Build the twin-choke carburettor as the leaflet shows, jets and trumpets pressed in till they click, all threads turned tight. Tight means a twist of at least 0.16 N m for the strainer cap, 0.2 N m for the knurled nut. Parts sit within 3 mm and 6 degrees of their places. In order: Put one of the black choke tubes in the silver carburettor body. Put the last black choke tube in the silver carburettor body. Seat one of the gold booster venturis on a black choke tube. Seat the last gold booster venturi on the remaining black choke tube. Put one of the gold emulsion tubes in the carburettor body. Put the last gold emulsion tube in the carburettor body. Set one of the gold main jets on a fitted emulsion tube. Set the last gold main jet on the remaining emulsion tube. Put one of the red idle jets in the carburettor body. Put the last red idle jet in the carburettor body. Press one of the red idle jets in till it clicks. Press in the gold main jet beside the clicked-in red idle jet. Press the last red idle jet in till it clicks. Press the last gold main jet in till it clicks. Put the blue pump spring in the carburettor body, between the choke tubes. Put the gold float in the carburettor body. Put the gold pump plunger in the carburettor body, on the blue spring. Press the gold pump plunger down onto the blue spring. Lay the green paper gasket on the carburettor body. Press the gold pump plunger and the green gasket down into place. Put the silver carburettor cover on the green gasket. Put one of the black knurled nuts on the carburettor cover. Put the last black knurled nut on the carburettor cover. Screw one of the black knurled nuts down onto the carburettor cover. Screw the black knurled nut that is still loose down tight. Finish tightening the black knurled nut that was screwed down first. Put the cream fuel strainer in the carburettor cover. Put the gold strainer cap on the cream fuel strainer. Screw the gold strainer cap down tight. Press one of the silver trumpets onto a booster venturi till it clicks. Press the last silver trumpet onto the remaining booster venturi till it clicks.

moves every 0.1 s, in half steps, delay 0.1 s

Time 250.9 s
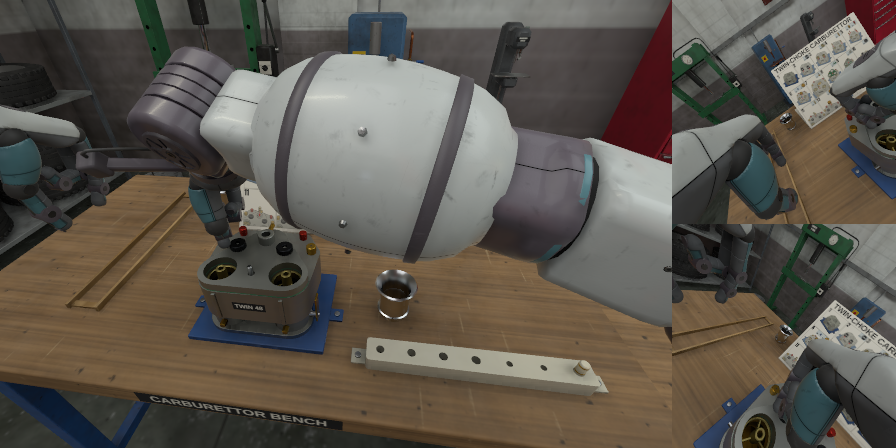C536 R459575346499600500479500598000t529551601i528546648m508554593e571535273 L409560341501600500481500402023t522472653i523411655m509446592e305520258

Rt500502499i498512504
Rt500502499i499504501
Ri500499500
hold
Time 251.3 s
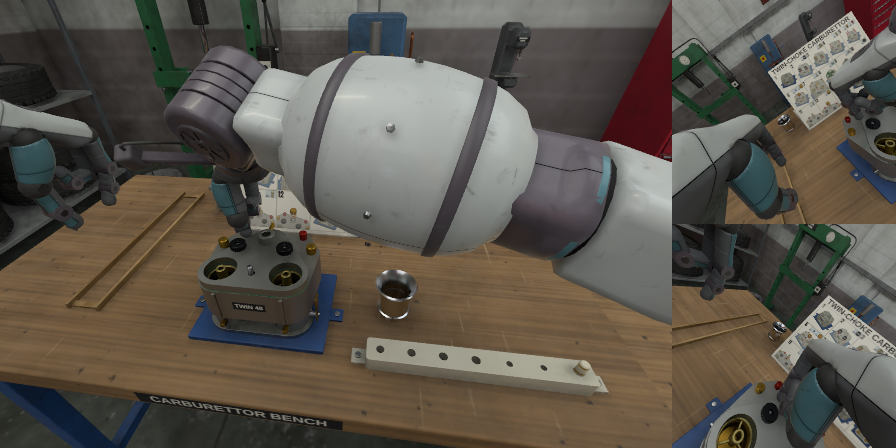C536 R464576350499600500479500598000t529554600i525564655m508554593e573535272 L411560343500600500480500402023t522472653i523411655m509446592e306520259

R483500492i501497499
R461500478e477490514
R464500457i500499500e489488506
R492498440i500499500e515490489
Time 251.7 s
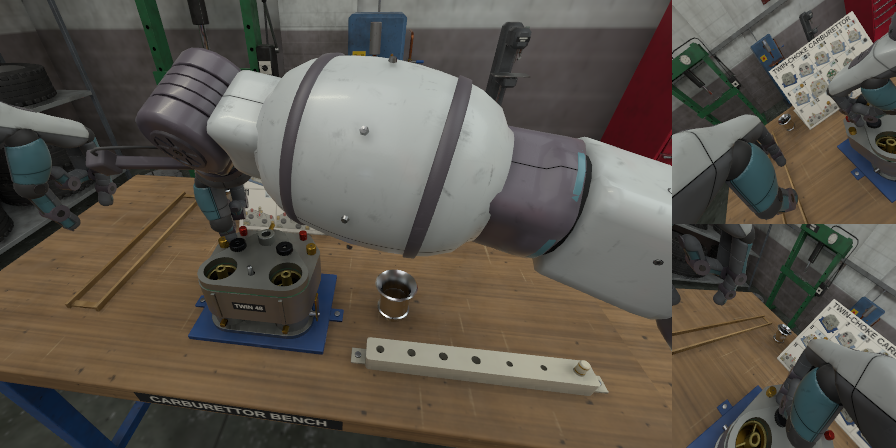C536 R458576347500600500479500598000t530555600i526560653m508554593e570535274 L411560343500600500480500402023t522472653i523411655m509446592e305520259

R513498455e526496483
R516500491i500499500e512504492
R510502522e499506501
R506502538e493502505
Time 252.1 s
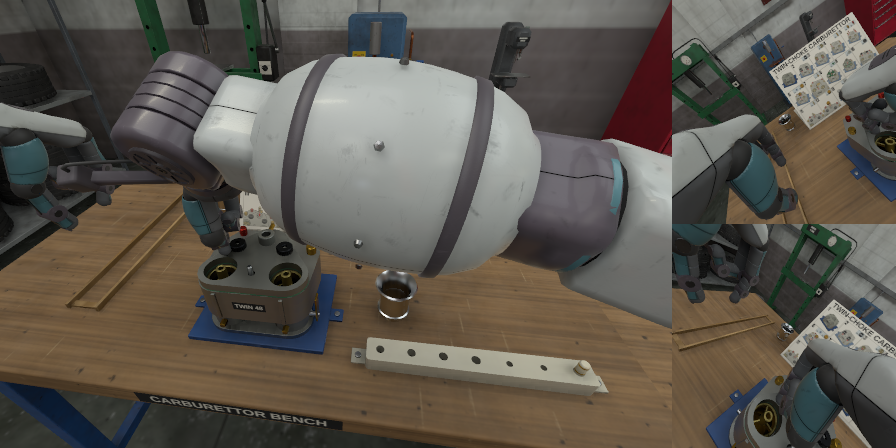C536 R459575340499600501479499598000t529554600i526558653m508554593e573534272 L411560342500600500480500402023t522472653i522411655m509446592e305520258

R515500540
R530500535i499506502
R536500538i498507503
R532498548t500502499i498509504
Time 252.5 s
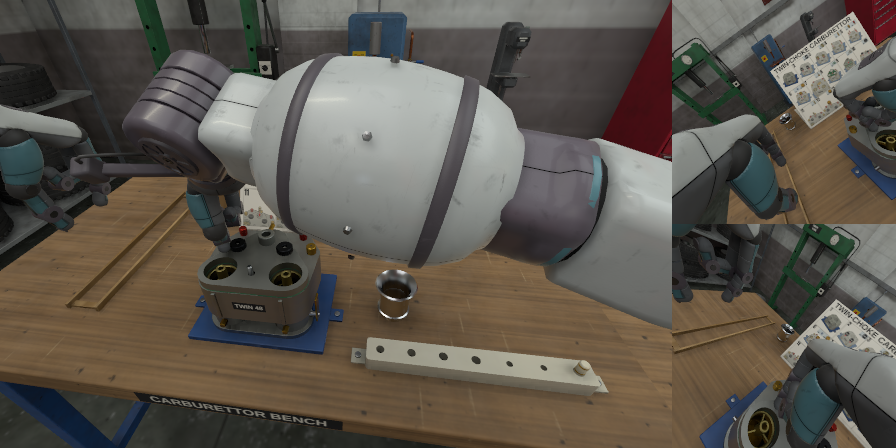C536 R459576343499600500478500598000t529551601i528548649m508554593e572535272 L409560342501600500481500402023t522472653i522411655m509446592e305520258

R514498539i497514505
R491494516t500502500i496519508
R486504480i497516505e495492503
R494502444t501502499i499507502e515490489
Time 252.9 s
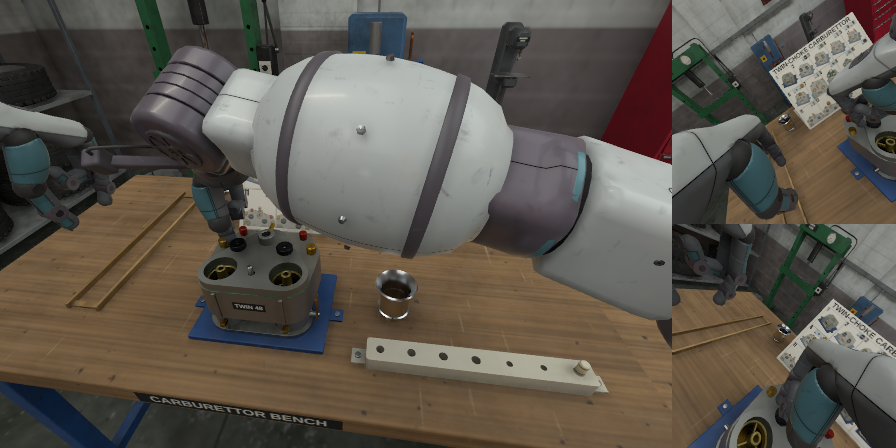C536 R459576347500600500480500598000t529553601i526559654m508554593e570535274 L411560343500600500480500402023t522472653i522411655m509446592e305520259

R509494451t501502499i500501500e526496483
R513498485i501495499
R513502522
R508504539
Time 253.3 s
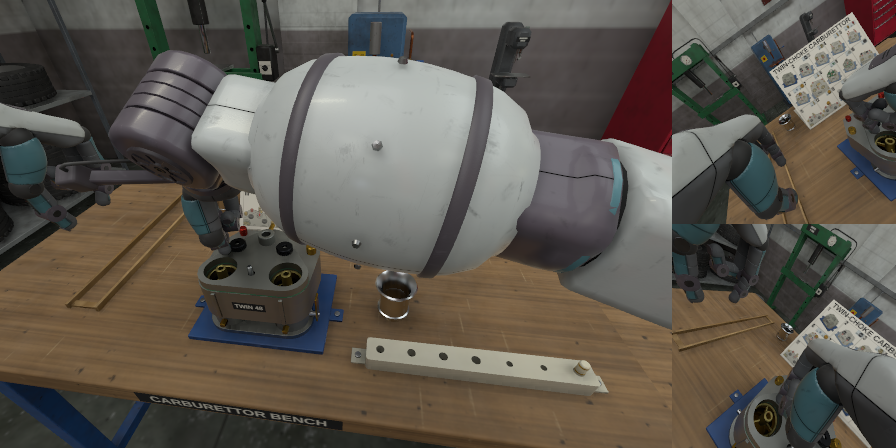C536 R459575340500600501479499598000t530554600i526558653m508554593e573534272 L410560342500600500480500402023t522472653i523411655m509446592e305520259

R515504537i499503501
R530500532i498510504
R533498535i497514506
R531498544i497516506
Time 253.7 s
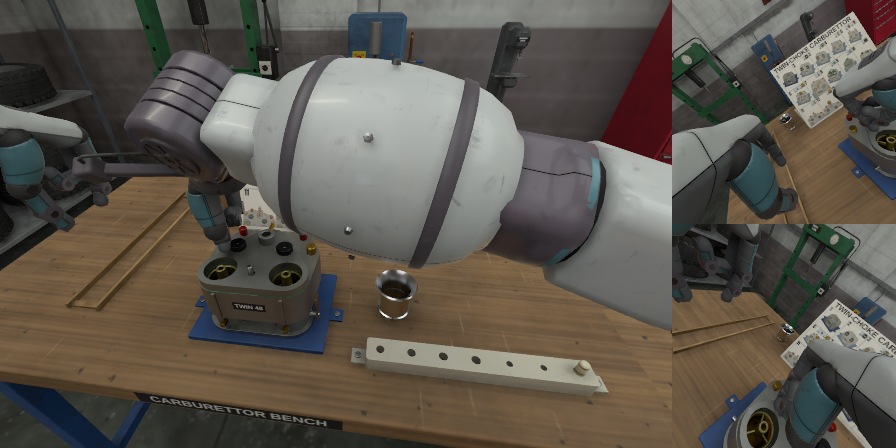C536 R459576343499600500478500598000t530553600i528546648m508554593e572535272 L409560342501600500481500402023t522472653i523411655m509446592e305520258

R513496536e495490503
R488496516t500503499i496519508
R485508481i497514504
R494504444t500502499i499506502
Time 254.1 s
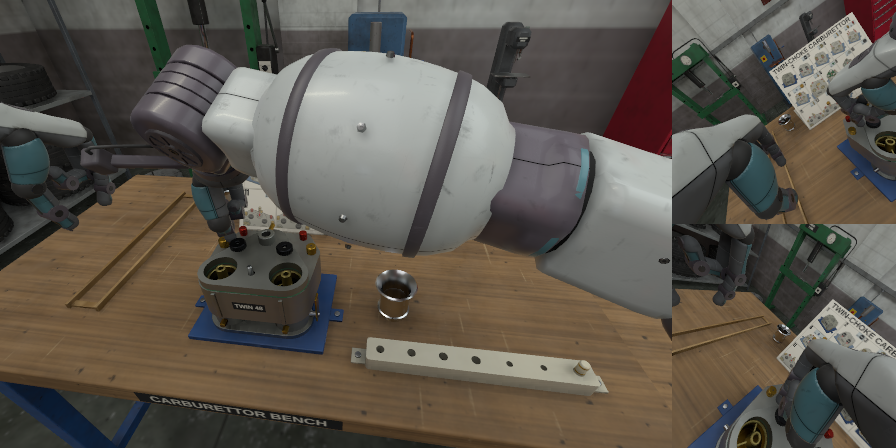C536 R459576346500600500480500598000t530553600i526560654m508554593e570534273 L411560343500600500480500402023t522472653i523411655m509446592e305520259

R509494451i500501500
R516498485i501496499
R514504520i501496499e501496499
R508504539i500501500
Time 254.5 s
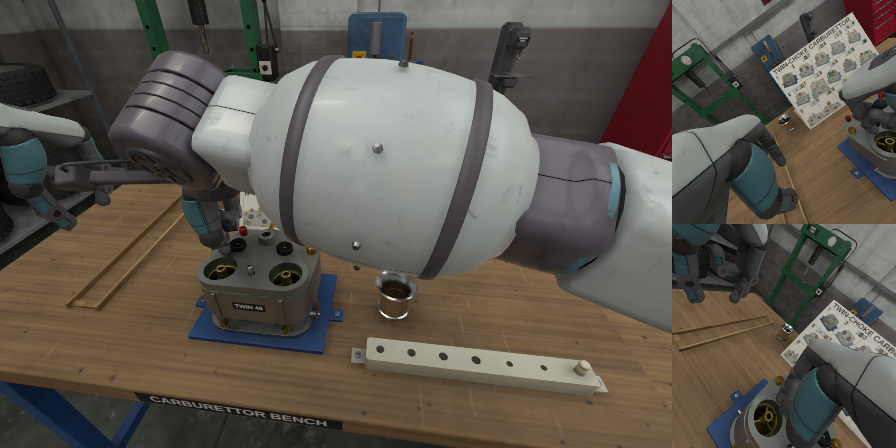C536 R459575340499600501479499598000t530555600i526560654m508554593e573535272 L410560342500600500480500402023t522472653i523411655m509446592e305520259

R515502540i499502501
R529498534i499506502
R535496539t500502499i498511504
R531496546t500502499i497514506
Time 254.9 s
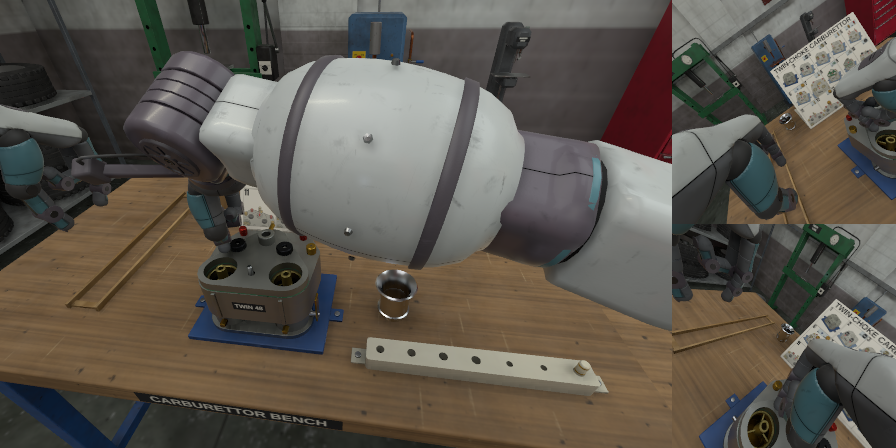C536 R459576343499600500478500598000t529553600i528546647m508554593e572535272 L409560342501600500481500402023t522472653i523411655m509446592e305520258

R529494545i496519508
Ri495522510
Ri495524510
Rt501502499i494527510
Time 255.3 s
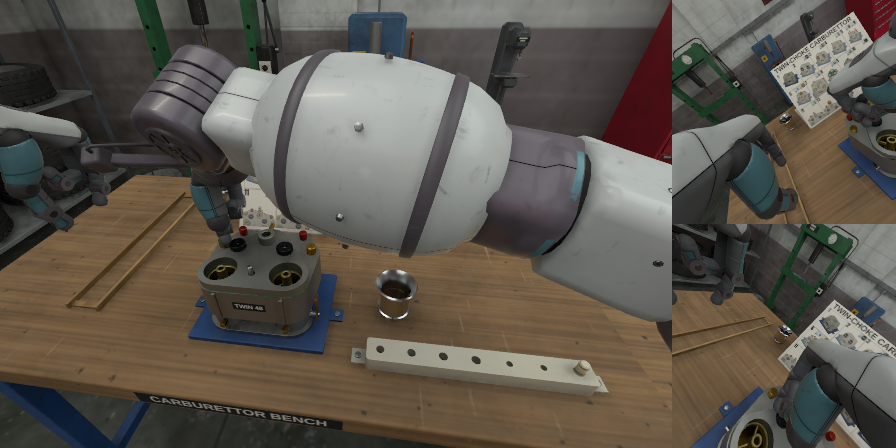C536 R459575347499600500479500598000t529553600i529544646m508554593e571535273 L409560342501600500481500402023t522472653i523411655m509446592e305520258

Ri494529510
R534500519i494532511
R534488519
R523478513i497515505
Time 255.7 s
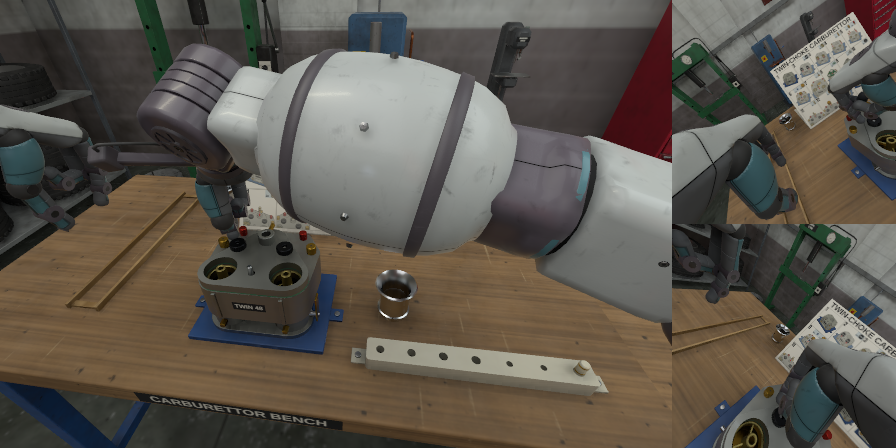C536 R462575349500600500480500598000t530554600i525568655m508554593e571535273 L410560342501600500480500402023t522472653i523411655m509446592e305520258

R501472501i501490498e499478499
R493472496i503482496
R493482496i502487497
hold
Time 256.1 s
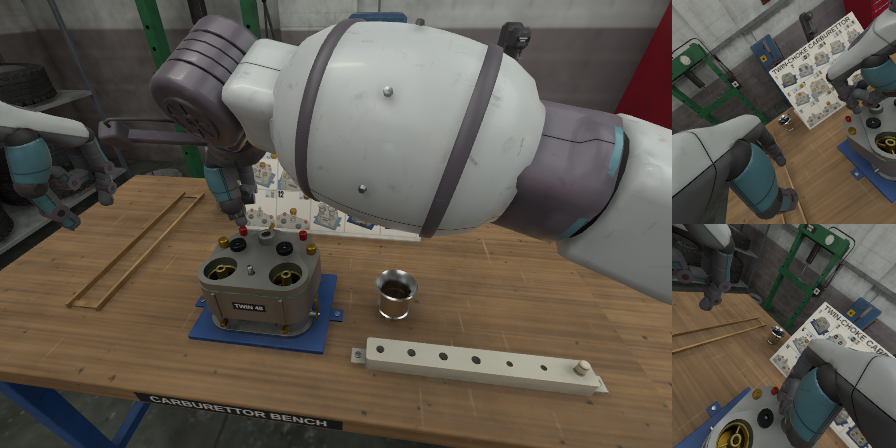C536 R463569349500600500479500598000t530555600i525562654m508554593e572532272 L410560342500600500480500402023t522472653i523411655m509446592e306520259

hold
hold
Ri500501500
Rt500502509i499511503
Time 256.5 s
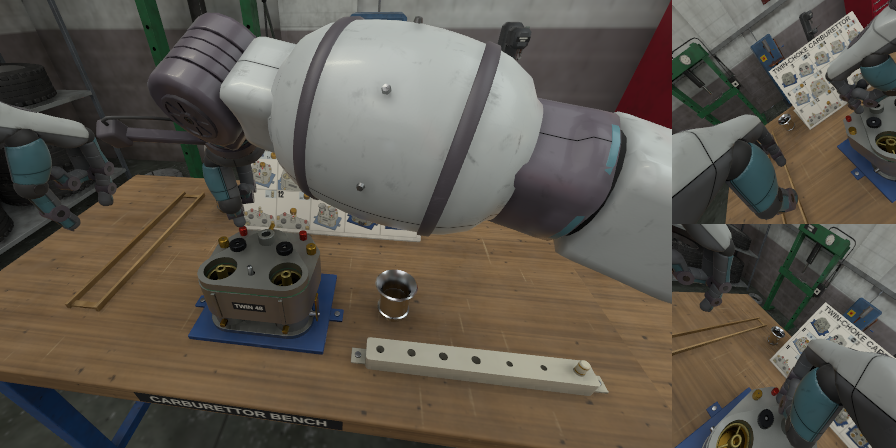C536 R464569350500600500479500598000t530555600i526561654m508554593e572531272 L411560343500600500480500402023t522472653i523411655m509446592e305520259

Rt497489537i497535505
Rt493458553i496552503
Rt492436542i497553497
Rt495445518i499540494
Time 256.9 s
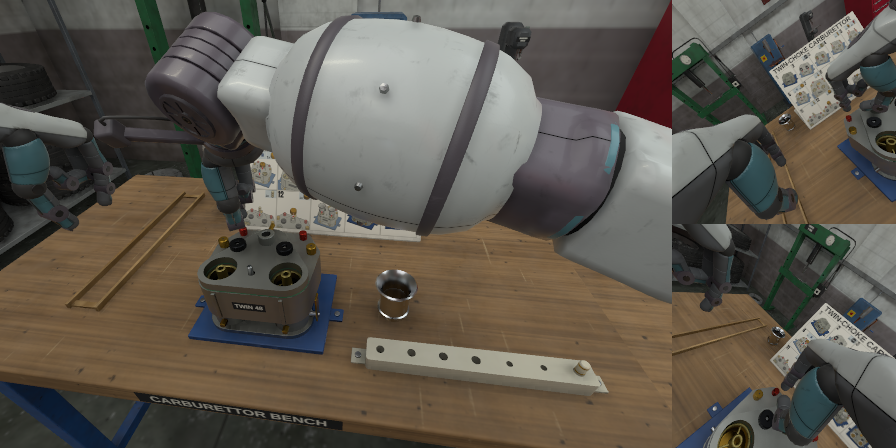C536 R463569350500600500479500598022t525534646i522599659m508554593e572531272 L410560342500600500480500402023t522472653i523411655m509446592e305520258

Rt498466500
hold
hold
R500500497500486500500t500504501i500498501
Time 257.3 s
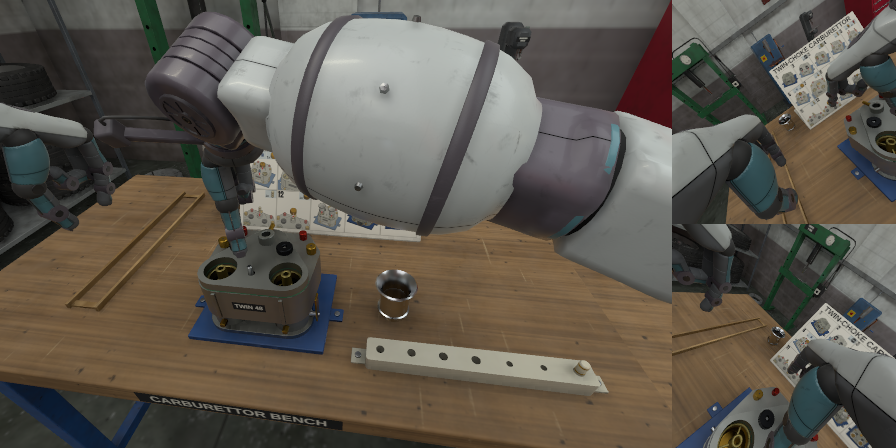C536 R463569350500600500479500598083t522487652i522629653m508554593e572531272 L410560342500600500480500402023t522472653i523411655m509446592e305520259

R500500494499470499500t500509501i500494501
R501500493497456497500t500512501i500490501
R498500490496446499500t499512500i499490501
R499502489496440499500t499511500i499490500e511518494
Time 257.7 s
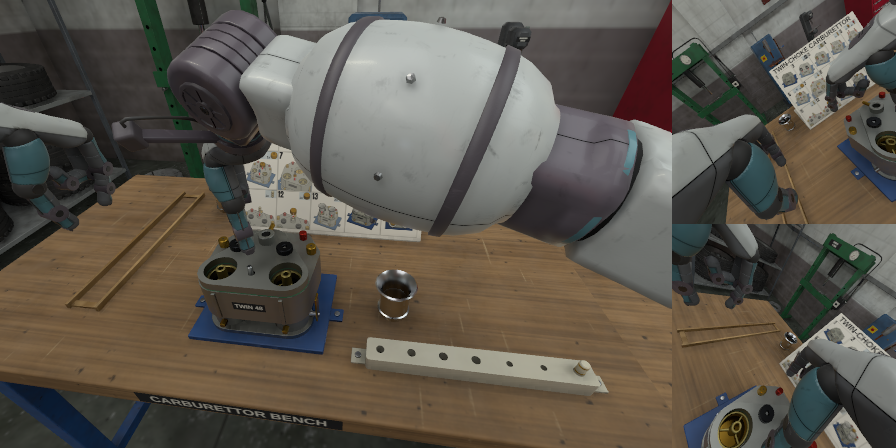C536 R463569348502600499456501590069t522497653i522620654m508554593e574533271 L410560342500600500480500402023t522472653i523411655m509446592e305520259

R499502489497440500500t500511500i500490500e510520495
R501500490497448500500t500510499i500489500e504516498
R500502492496456499500t501510494i500489496
R500498494499466499500t502511486i501489490
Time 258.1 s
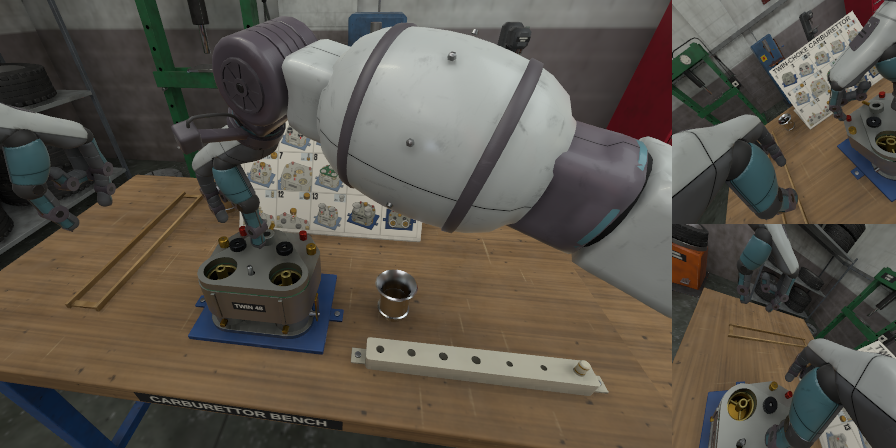C536 R463570346503600498424503565049t522511653i521607655m508554593e576537270 L410560342500600500480500402023t522472653i523411655m509446592e305520259

R497502495499474499500t502510483i502490485
R498500496497478500500i503491485
R500500497497480500500t501506492i503491490
R503502497499484499500t501508496i502491495
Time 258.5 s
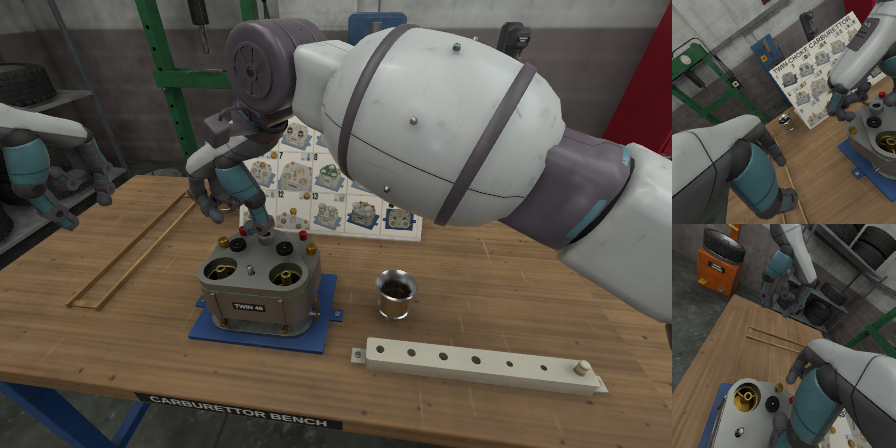C536 R463569345504600498413504549030t524522636i524592638m508554593e574540271 L410560342500600500480500402023t522472653i523411655m509446592e305520259

R500504497499484499500t500505498i500497499
R498502496499484499500i500497500
R498506496499484499500t500499500i500498500
R500514497500486500500t500501500
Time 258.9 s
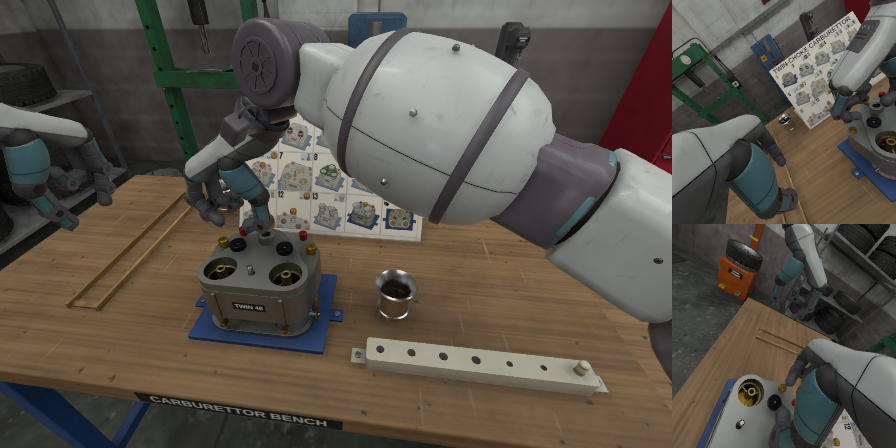C536 R463570344505600498408506538021t524528633i525586635m508554593e573541272 L410560342500600500480500402023t522472653i523411655m509446592e305520259

R500522497499490501500t500502500i500499500
R500516500i500498499m500500499
R500506500500498500500t500501500i500499500
hold
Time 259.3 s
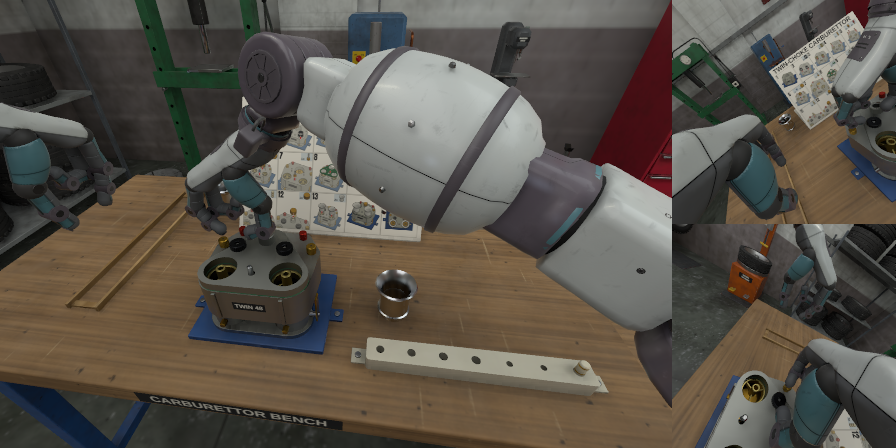C536 R463573344505600498406505532019t524530633i525584635m508554593e572544273 L411560342500600500480500402023t522472653i523411655m509446592e305520259

Rt500502500i500498500m500500499
R500502500i500501500m500500501
R500510500i500501500m500500501e500496500
R500520500i500501500
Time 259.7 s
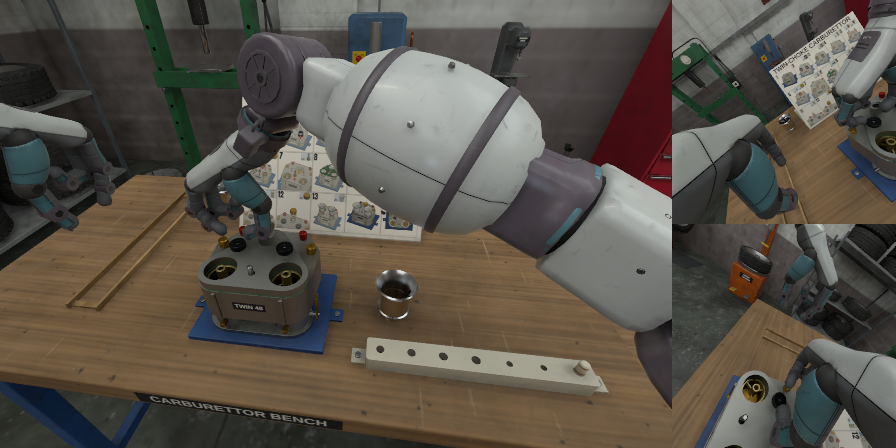C536 R463574344505600498405505532017t524531633i526584635m508554593e572545273 L410560342500600500480500402023t522472653i523411655m509446592e305520259

R500522500
R499524499501500499500t500501500i500499500
R499516499t500505500i501495500
R500508500
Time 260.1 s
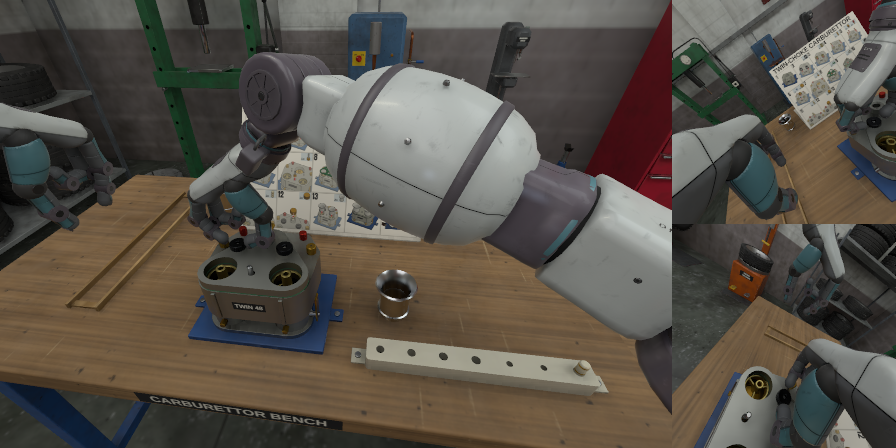C536 R463578343506600499405506532016t524532633i526584635m508554593e573546272 L410560342500600500480500402023t522472653i523411655m509446592e305520258

R500502500i501495500
R500502500i500495500
R500502500t500501500i500495500
R500502500t500498499i500499499
Rt500501498i500498498m500500497
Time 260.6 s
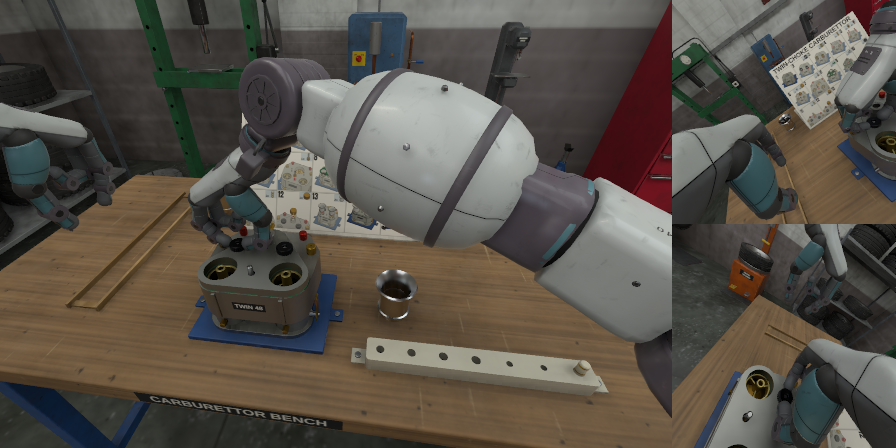C536 R463579343506600499405506532009t524537633i526578636m508554593e573546272 L410560342500600500480500402023t522472653i522411655m509446592e305520258

Rt501504498i501496498m500499496
Ri501495498
Rt501506499i501494498m500500496
Rt501508498i502491497m500500496
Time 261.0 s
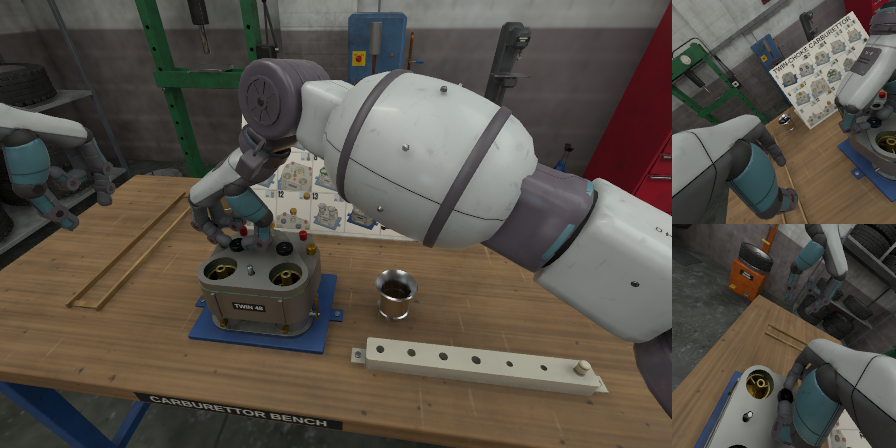C536 R463579344506600499405506532008t524537632i527577635m508553590e573546272 L410560342500600500480500402023t522472653i522411655m509446592e305520258

R501502501499504501500t502517493i503483492m500500496
R501502501499508501500t503526487i505474485m500500496
R503502500500516500500t503527486i505474484m500500496
R503504500500526500500t504528486i506472483m500500496
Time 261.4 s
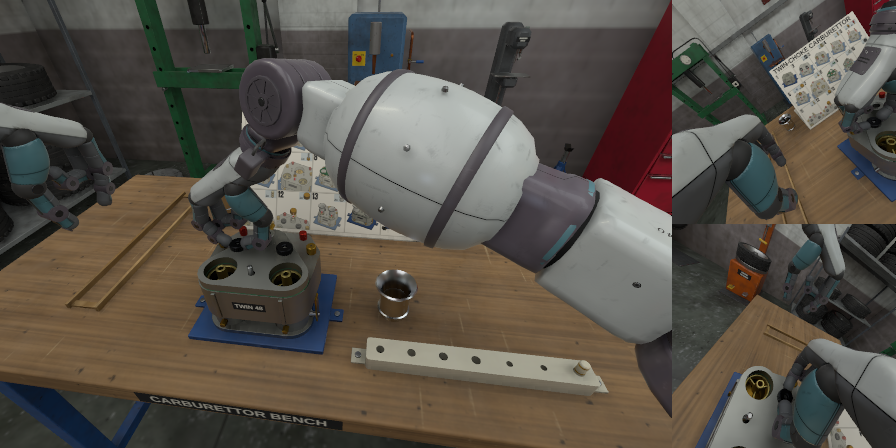C536 R463579343505600498406506535007t524538632i527577635m509554585e573546272 L410560342500600500480500402023t522472653i522411655m509446592e305520258

R503504500500534500500m500500497
R504504501500538500500t506528485m500501497e512480492
R506504503500540500500
R506504503500540500500
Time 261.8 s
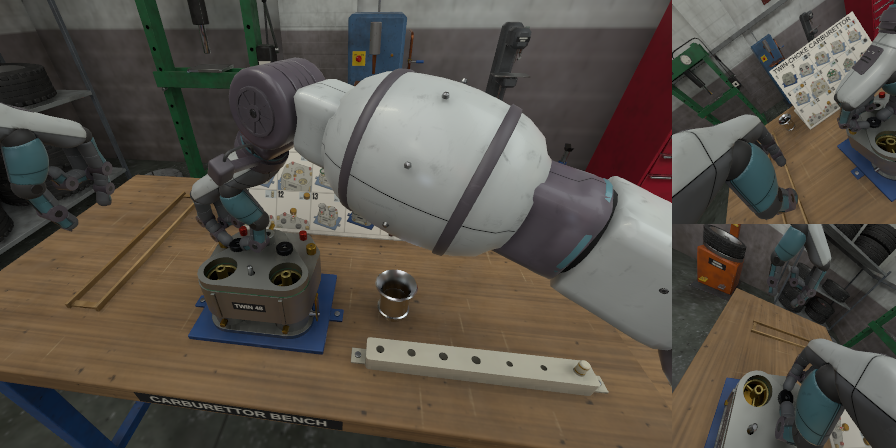C536 R462579343504600497416506554006t520538633i527576636m509554580e575544271 L410560342500600500480500402023t522472653i522411655m509446592e305520258

R506504503500540500500m500501499
R507504504501540499500
R507504504501532499500e501486499
R507504504500522500500e501488499
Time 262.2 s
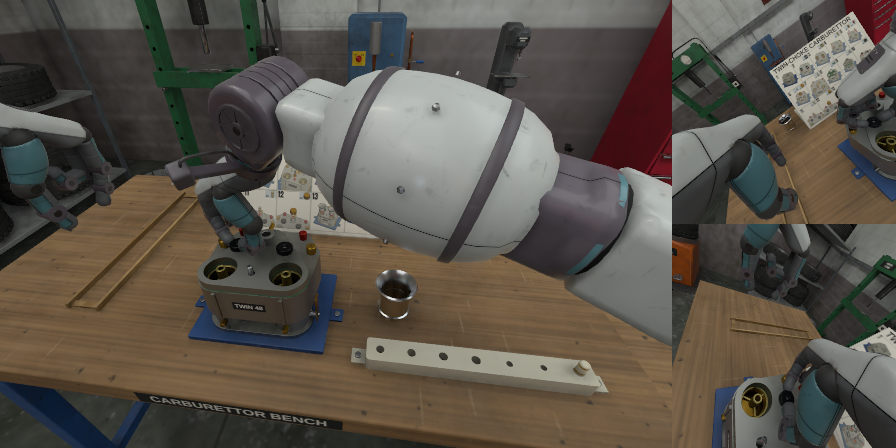C536 R462579343503600495433506574007t517539633i527576636m509555579e576541270 L410560342500600500480500402023t522472653i522411655m509446592e305520258

R509504502500516500500t513528485e501492499
R501502501500498500500
hold
hold
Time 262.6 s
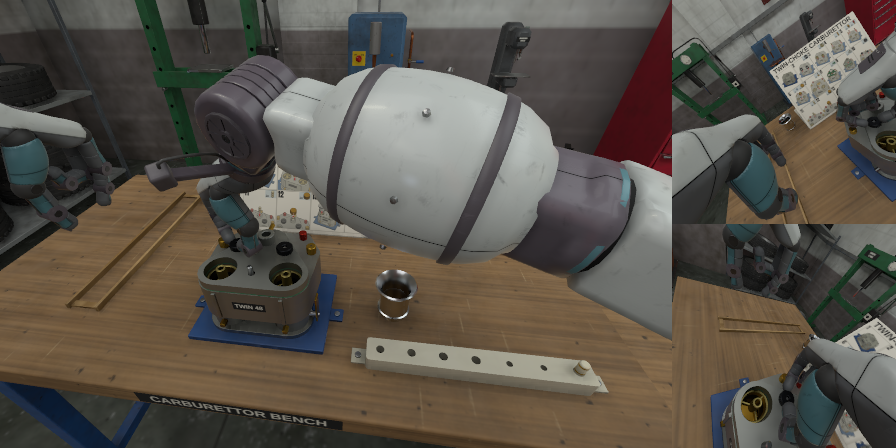C536 R462579343503600495439506579007t517539633i527576636m509556579e576539270 L410560342500600500480500402023t522472653i522411655m509446592e305520259

hold
hold
R506504503500500500500t511524488i504477486
R510506504500496500500t504509496i501491495
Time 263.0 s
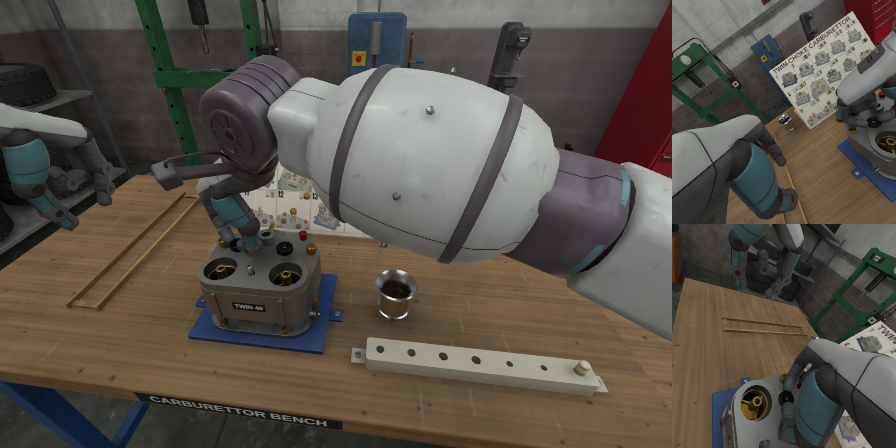C536 R462579343503600495437506578007t518539633i527576636m509556579e576540270 L410560342500600500480500402023t522472653i522411655m509446592e305520259

R509508502501492499500t499500500i499500500
R507506504501492499500t499499500i499501500
R507504504500494500500t499498500
Ri500501500
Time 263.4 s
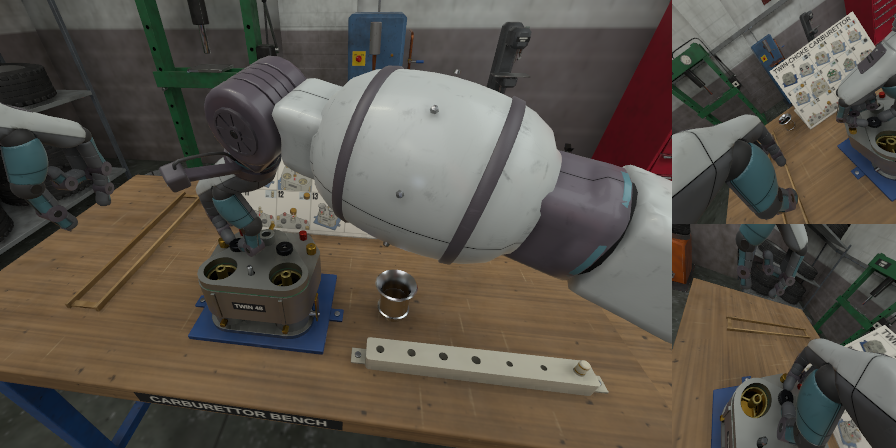C536 R463579343504600496433505574008t518538633i526577636m509556579e577540270 L410560342500600500480500402023t522472653i522411655m509446592e305520258

R500500500500498500500t500497500i500502500
Rt501494500i499507499m500499503
Rt504495501i499508499m500500507
Rt505497501i499505499m500500507
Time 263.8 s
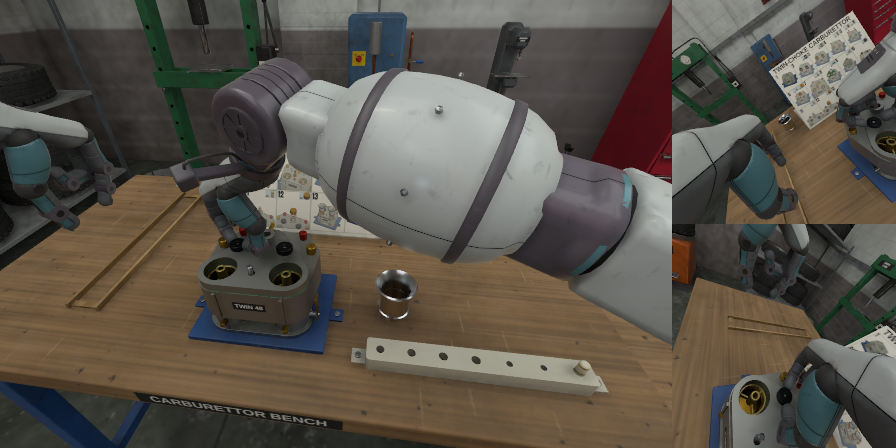C536 R463579344504600496432505573012t518535633i526581636m509555579e577541270 L411560342500600500480500402023t522472653i522411655m509446592e305520259

R501496501i500501499m500500508
R503482500t503500500i500499500m500500507
R503466500500502500500i500499500m500499506
R507470498500508500500i500499500
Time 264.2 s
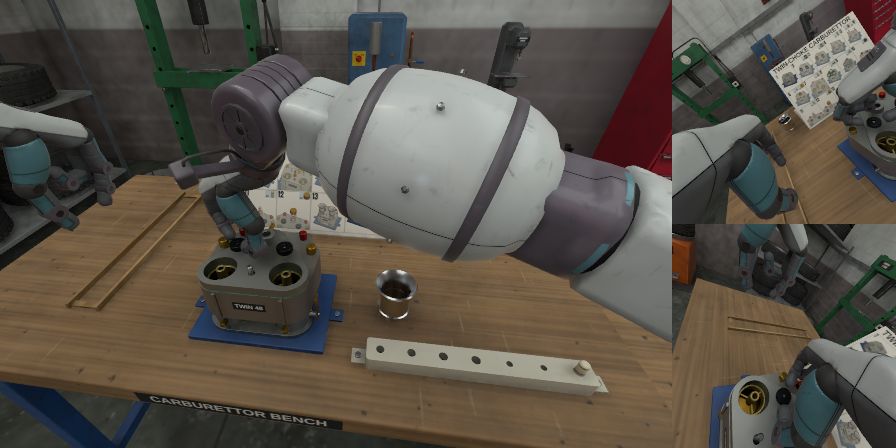C536 R464578344504600496432505573017t523532634i526585635m509555589e577540269 L410560343500600500480500402023t522472653i522411655m509446592e305520259

R513484498500516500500
R522494496500526500500m500500501
R532498494500536500500e520480483
R544500493500546500500e523478480
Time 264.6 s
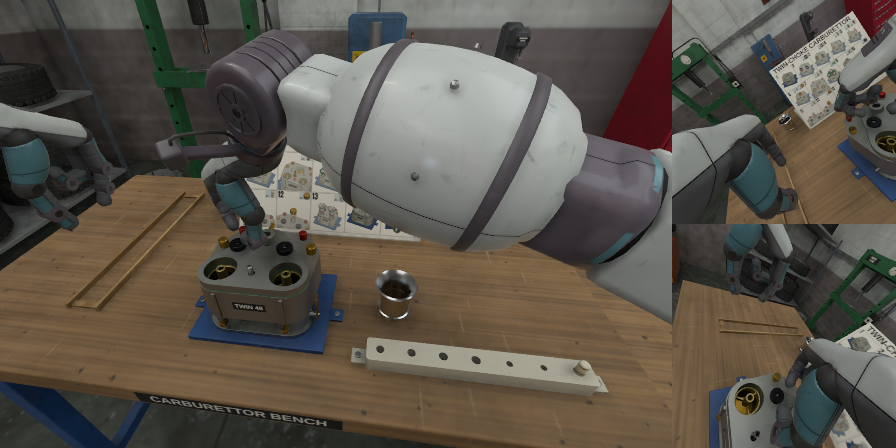C536 R466573343503600496440505580017t524532633i526584635m509554592e578538268 L410560342500600500480500402023t522472653i522411655m509446592e305520258

R548500492500552500500e524480479
R551500491500554500500
R548500492499554499500
R541500493499544499500
